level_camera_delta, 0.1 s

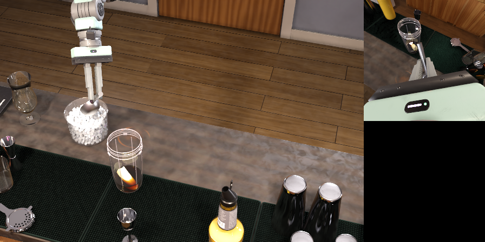R -267 1135 1272, 8 74 -67, -91 -23 -35, 14. Base. Camera 1361, -1 70 72, 100 1 0

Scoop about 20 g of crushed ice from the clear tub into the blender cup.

R493513511487500492486 B500500500
